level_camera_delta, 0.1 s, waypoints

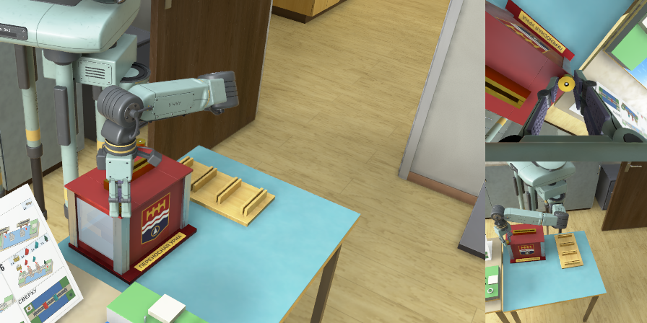R -181 818 1044, 0 100 0, 7 0 -100, 27. Base. Camera 1795, 6 54 84, 99 -11 0

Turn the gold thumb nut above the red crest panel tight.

R501501499500554500494 B500500500
